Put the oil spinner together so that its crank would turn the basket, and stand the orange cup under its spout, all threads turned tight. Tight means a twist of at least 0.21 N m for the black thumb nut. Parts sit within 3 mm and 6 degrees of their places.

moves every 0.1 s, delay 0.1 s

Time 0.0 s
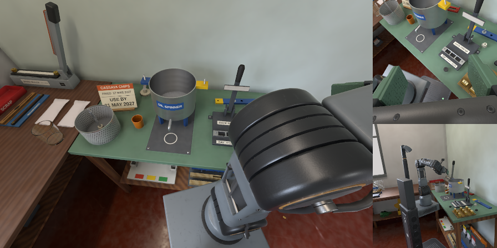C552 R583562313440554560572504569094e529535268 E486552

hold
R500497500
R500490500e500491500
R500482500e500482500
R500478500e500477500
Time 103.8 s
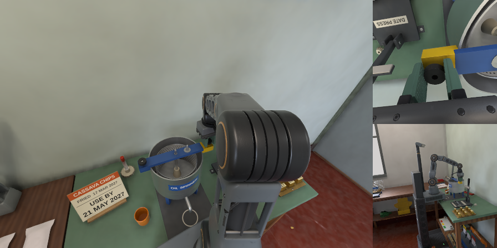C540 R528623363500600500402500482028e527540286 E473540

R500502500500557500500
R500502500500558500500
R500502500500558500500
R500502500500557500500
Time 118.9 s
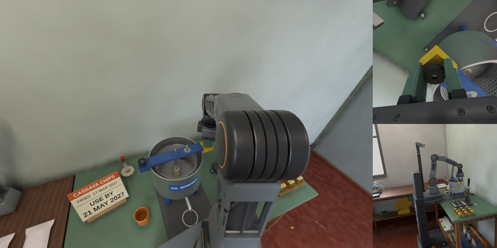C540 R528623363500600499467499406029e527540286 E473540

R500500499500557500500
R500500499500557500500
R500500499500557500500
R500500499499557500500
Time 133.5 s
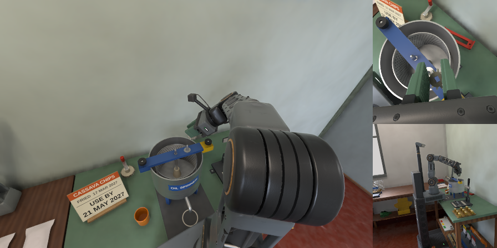C540 R506604359432571516524501597021e527539273 E473540

R486506485500496501500
R493503493
R498501498
hold
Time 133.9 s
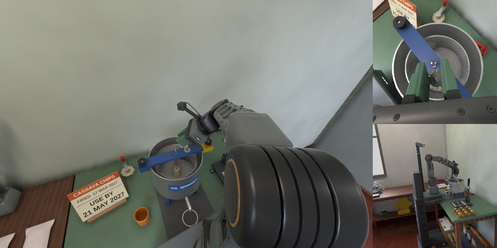C540 R498607351430571512517501598021e527539268 E473540

hold
hold
R493501499500500499500
R486503498
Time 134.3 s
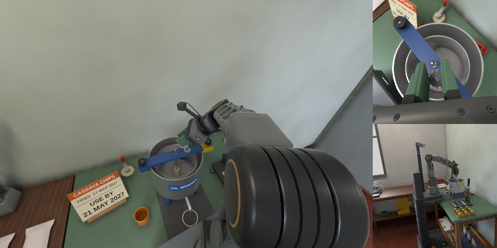C540 R498607351430571512517501598021e527539268 E473540

R481506498
R482508498
R488510499500501500500
R496511499
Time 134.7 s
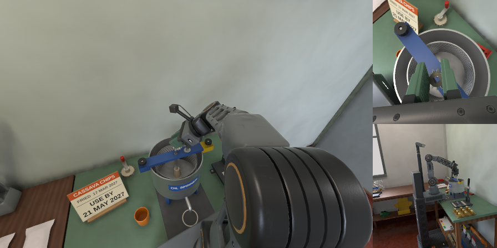C540 R492609351431571512517501598021e527539268 E473540

R500511500
R501510500
R500512500
R500514500
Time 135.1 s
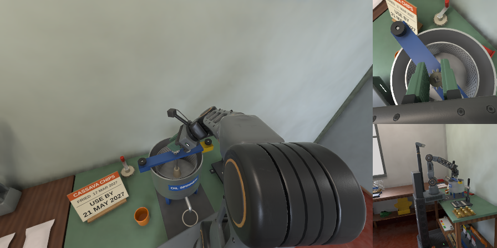C540 R490613351431571513518500598021e527539270 E473540

R500513500
R499511500
hold
hold
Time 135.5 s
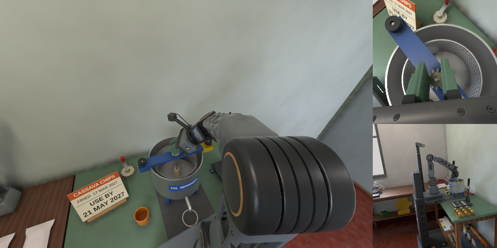C540 R490617351431571513518500598021e527539272 E473540

hold
R499506500
R498508501
R497510501
R497511501
hold
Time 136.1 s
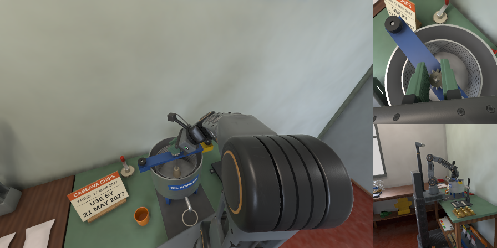C540 R490617351431571513518500598021e527539273 E473540

R498512500
hold
hold
R498508501
R499506500
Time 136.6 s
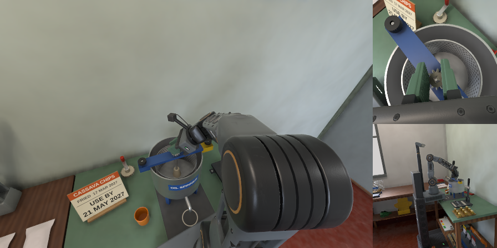C540 R490617351431571513518500598021e527539273 E473540

R500503500
R501501500499500499518
hold
hold
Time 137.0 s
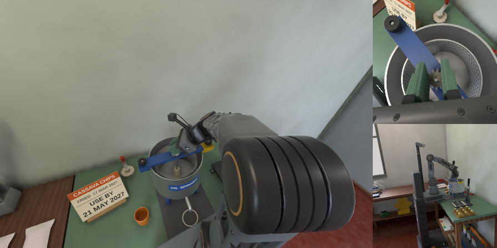C540 R490617351431571512518501598021e527539272 E473540

hold
hold
R500499500
hold
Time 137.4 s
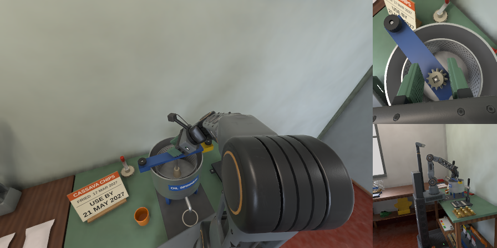C540 R490617351431572512518501598039e527539272 E473540

hold
hold
R502495499
R503489499500500500506
R503485500
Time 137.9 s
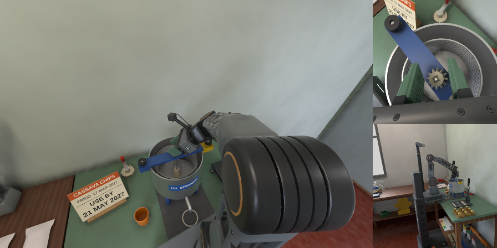C540 R491616350431572512518501598039e527539270 E473540

R500485502500499500500
R491488505499497500500
R480494508498496500500
R468502514498494499500
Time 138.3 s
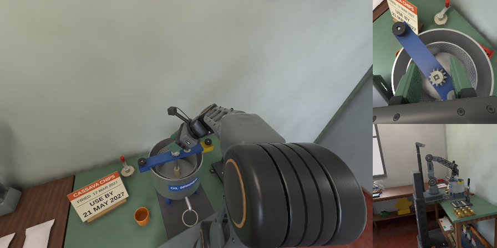C540 R489610352431572510516502599045e527539271 E473540

R459510517498493499500
R454516519497493499500
R453519518498493499500
R454522518499493499500
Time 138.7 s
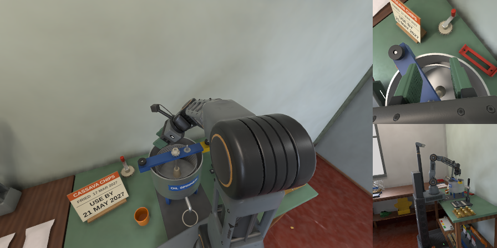C540 R474614358432573501507505600045e525540283 E473540

R455524518499494499500
R455527517500495499500
R456529516501495499500
R458532516501495499500
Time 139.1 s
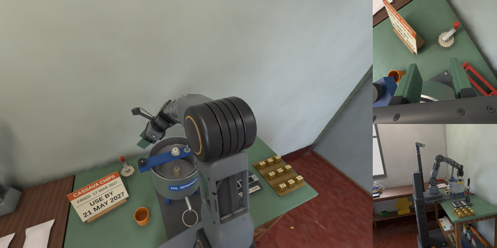C540 R452625366434575493497506600045e513547304 E473540

R460534516501496499500
R461536515501496500500
R462536514501497501500
R463537514502497501500
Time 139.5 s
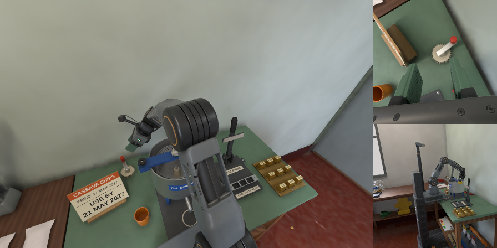C540 R437638372436576490491506599045e504555314 E473540

R463537513502497501500
R465536512502498501500
R469533511503499502500
R478524509
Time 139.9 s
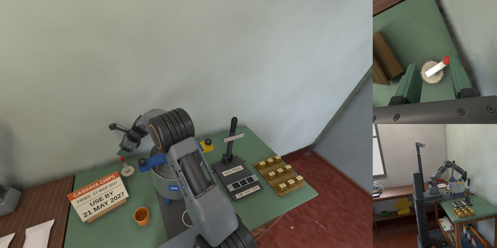C540 R422653378435575488486504599045e493569324 E473540

R486515506502500501500
R494507503501500501500
hold
hold
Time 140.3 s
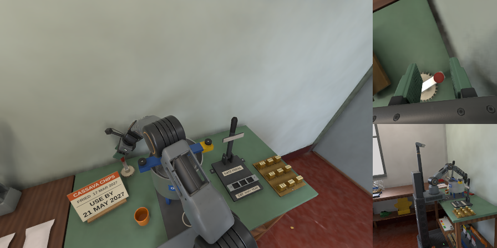C540 R415660380434575489485501599045e488577327 E473540

hold
R500506500
R500514501500500499500
R500523501
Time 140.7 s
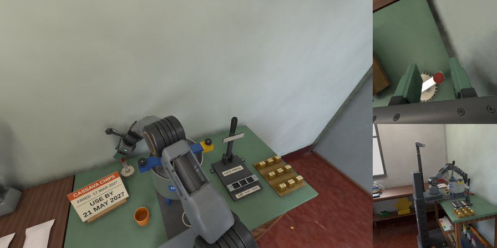C540 R415661381434574490485501599045e488577328 E473540

R500527500
R500524500
R501517500
R501508500
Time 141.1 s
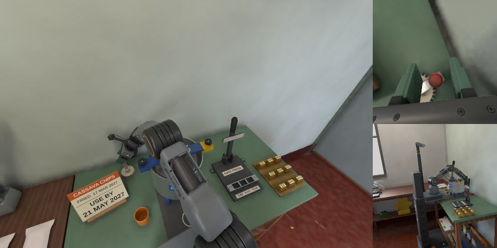C540 R415671381435575489485501599045e486583330 E473540

hold
R500500500
R500500500500500499460
R500500500500500499460
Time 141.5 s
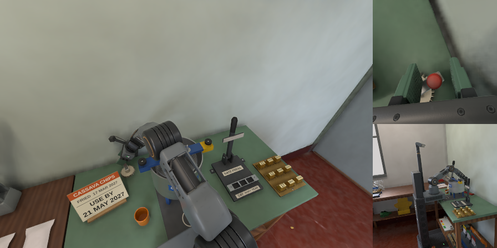C540 R415673381435575490485501599045e486584331 E473540

R500500500500500500460
hold
hold
R500500500500500500461
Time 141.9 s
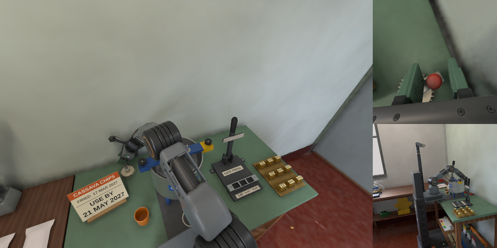C540 R415673381435575490485501599034e486584331 E473540

hold
hold
hold
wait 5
R500495500
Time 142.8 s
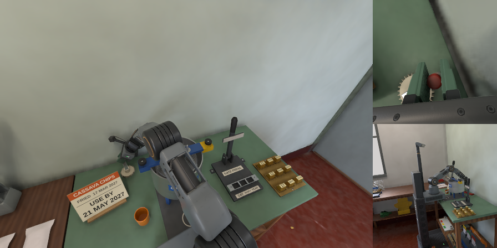C540 R415673381435575490485501599019e486584331 E473540

R500489500
R501483499
R503478499500501500500
R508472497500503500500
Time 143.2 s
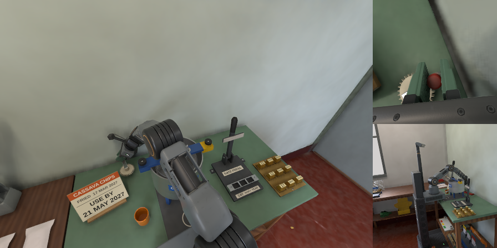C540 R415668380435575490486501599019e486582330 E473540

R514465496500505500500
R520459496500507500500
R525455497499509500500
R528454499499511500500
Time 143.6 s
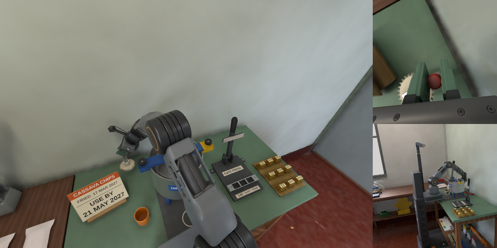C540 R422653379434575496494501600019e492570324 E473540

R528454501500512500500
R529454502500512500500
R530454502499512500500
R532456502499513501500
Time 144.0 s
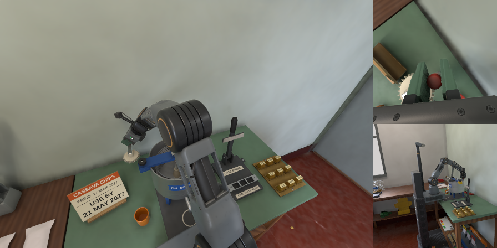C540 R434633379434575507512501599019e502555313 E473540

R533457501500513501500
R535459500500513501500
R538462499500513501500
R542467498500513500500
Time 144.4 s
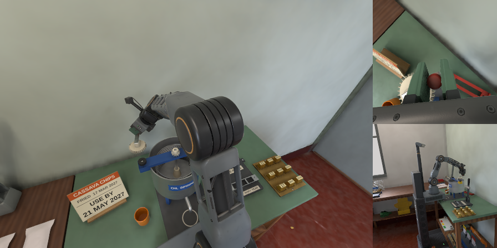C540 R449616379435574519530502595019e513546301 E473540

R545472496500512500500
R548477495500511499500
R550481494500511499500
R552484493499512499500
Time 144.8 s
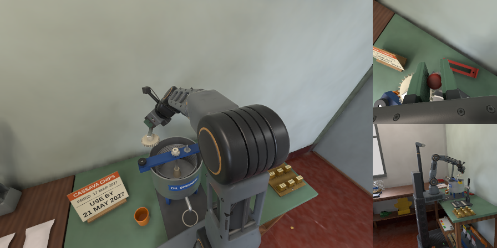C540 R468604377440574531546501589019e522541287 E473540

R553487492499512499500
R554490491500512499500
R554494491500513499500
R550499492500513499500
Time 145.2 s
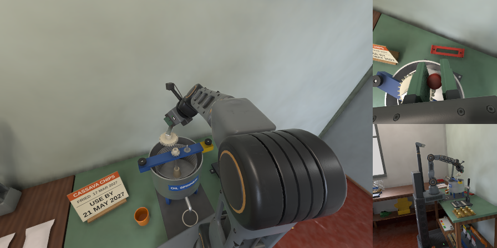C540 R490599373446574541561501579019e527539273 E473540

R545503493500512499500
R534505495500510499500
R522504497500507499500
R511503499
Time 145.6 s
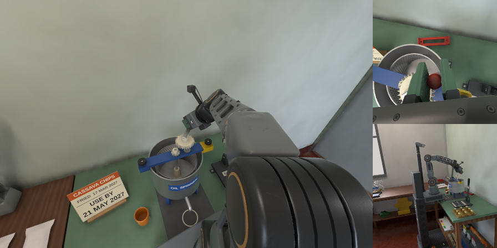C540 R507600369454574549573500568019e527539264 E473540

hold
hold
hold
R500504500500501500500
R500509500500502500500
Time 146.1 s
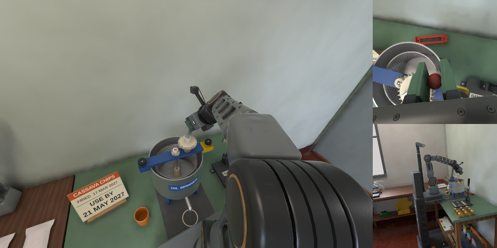C540 R509601369455574550574500567019e527540264 E473540

R500510500
R500509500500501500500
R500510499
R500512500
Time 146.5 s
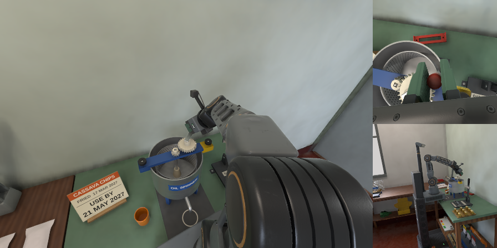C540 R509605369456575550575500566019e527539265 E473540

R500512501
R500510501
R500508500
R500506500
